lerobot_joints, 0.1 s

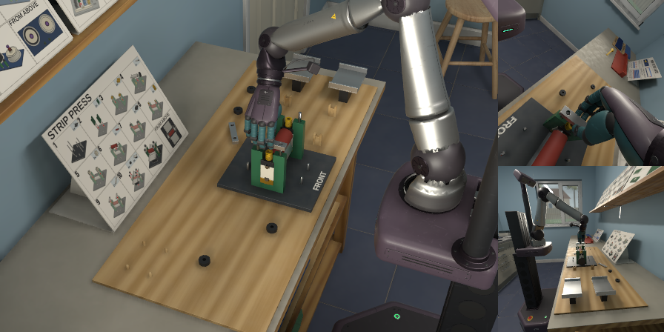R joints 33 28 22 97 -156 -72 61, 457 -21 180, -3 -3 -100, -12 99 -3, 14, tips 14 32 125, 20 61 125, 4 60 125, -12 57 121, -27 58 109. Torso joints 654. Base. Camera 15 1202 1237, 28 -70 -66, -93 -38 0
{"j1.pos": 33.0, "j2.pos": 27.8, "j3.pos": 21.8, "j4.pos": 97.2, "j5.pos": -156.0, "j6.pos": -72.3, "j7.pos": 60.9, "grip.pos": 14, "thumb_x.pos": 14.4, "thumb_y.pos": 31.8, "thumb_z.pos": 124.6, "index_x.pos": 20.5, "index_y.pos": 61.3, "index_z.pos": 125.3, "middle_x.pos": 4.0, "middle_y.pos": 59.8, "middle_z.pos": 125.4, "ring_x.pos": -12.2, "ring_y.pos": 57.5, "ring_z.pos": 121.4, "little_x.pos": -27.5, "little_y.pos": 57.8, "little_z.pos": 109.0, "t1.pos": 654.0, "forward.pos": 0.0, "left.pos": 0.0, "turn_left.pos": 0.0}

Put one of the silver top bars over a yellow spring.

{"j1.pos": 33.1, "j2.pos": 28.6, "j3.pos": 21.5, "j4.pos": 98.4, "j5.pos": -155.4, "j6.pos": -70.0, "j7.pos": 60.0, "grip.pos": 1, "thumb_x.pos": 12.4, "thumb_y.pos": 43.3, "thumb_z.pos": 120.9, "index_x.pos": 20.3, "index_y.pos": 56.0, "index_z.pos": 123.9, "middle_x.pos": 4.3, "middle_y.pos": 57.0, "middle_z.pos": 124.4, "ring_x.pos": -12.4, "ring_y.pos": 53.5, "ring_z.pos": 119.9, "little_x.pos": -27.5, "little_y.pos": 57.7, "little_z.pos": 109.0, "t1.pos": 654.0, "forward.pos": 0.0, "left.pos": 0.0, "turn_left.pos": 0.0}
